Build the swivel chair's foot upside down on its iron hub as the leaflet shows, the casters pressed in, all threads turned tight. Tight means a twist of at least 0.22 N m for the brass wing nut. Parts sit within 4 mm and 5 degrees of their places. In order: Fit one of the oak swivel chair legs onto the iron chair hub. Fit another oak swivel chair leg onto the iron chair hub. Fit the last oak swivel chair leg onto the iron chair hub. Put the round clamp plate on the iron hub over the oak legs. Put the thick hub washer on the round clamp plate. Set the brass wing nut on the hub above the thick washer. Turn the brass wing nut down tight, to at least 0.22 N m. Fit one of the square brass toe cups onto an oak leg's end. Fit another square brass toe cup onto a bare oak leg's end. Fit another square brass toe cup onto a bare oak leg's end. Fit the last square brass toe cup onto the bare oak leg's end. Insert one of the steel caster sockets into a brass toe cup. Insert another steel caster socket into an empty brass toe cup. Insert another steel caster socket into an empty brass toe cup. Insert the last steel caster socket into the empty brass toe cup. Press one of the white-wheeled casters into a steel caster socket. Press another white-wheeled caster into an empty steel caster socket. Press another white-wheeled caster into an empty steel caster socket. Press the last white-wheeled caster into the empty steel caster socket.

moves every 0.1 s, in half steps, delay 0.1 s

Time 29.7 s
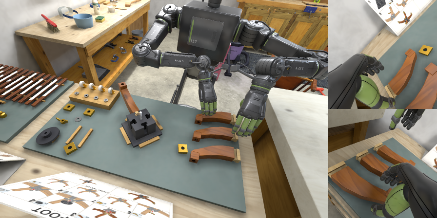C546 R568636382520598501510499400060t515510624i521584625m504584625r488585622l472587609e482591428 L577610340500600500545500590070t515496625i521411626m504411626r488410622l473412609e662569386

R508504502497498499500
hold
R497498502
hold
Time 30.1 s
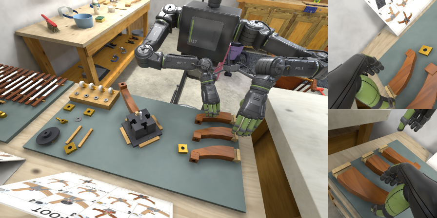C546 R570637382520598500511498401060t515510624i521584625m504584625r488585622l472587609e483592427 L577610340500600500545500590070t515496625i521411626m504411626r488410622l473412609e661569385

hold
hold
R497500502
hold
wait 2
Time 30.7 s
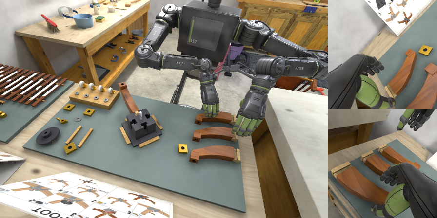C546 R569637382520598500511498401060t515510624i521584625m504584625r488585622l472587609e483592428 L577610340500600500545500590070t515496625i521411626m504411626r488410622l473412609e662569385

R498512501501500502500
R499528498502502503500t500506500i500495500m500495500r500495500l500495500
R499536498
R499538498i500495500m500495500r500495500l500495500
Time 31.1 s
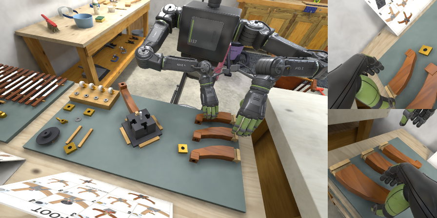C546 R569642381519598501510499400052t515514624i521580625m504581625r488581622l473582609e484595428 L577610340500600500545500590070t515496625i521411626m504411626r488410622l473412609e662569385

R498534501t500504500i500495500m500495500r500495500l500496500
R498528501t500504500i500495500m500495500r500495500l500495500
R499516503i500495500m500495500r500495500l500495500
Rt500503500i500501500m500495500r500495500l499495500
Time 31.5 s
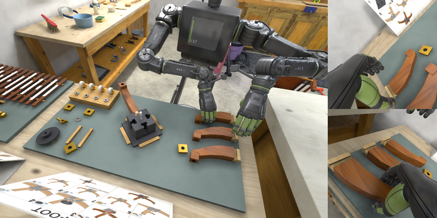C546 R569648381519598501510499401042t515518624i521575625m504575625r488576622l473577609e484598430 L577610340500600500545500590070t515496625i521411626m504411626r488410622l473412609e662569385

Rt500504500m500495500r500495500l499495500
Rm500499500r500494500l500495500
Rt500504500m500501500r500494500l500495500
Rt501510498i500494499m500496498r500498499l500498500
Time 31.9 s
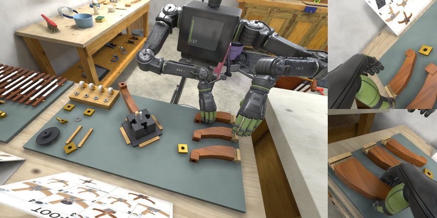C546 R569649381519598501510499401040t515520624i521577625m504573626r488570622l473571609e484598430 L577610340500600500545500590070t515496625i521411626m504411626r488410622l473412609e662569385

Rt503533489i500481496m500489496r500494498
R498498501t506551475i499471492m500484495r500492498 L497496502t500495500i500504500m500505500r500505500l499502500
Rt507554470i499471490m501483494r501491498 L486492504509496499500t500490500i500510500r500510500l499502500
R498492501t507554469i499469489m501481494l499498500 L473488510519494497500m500505500l499501499
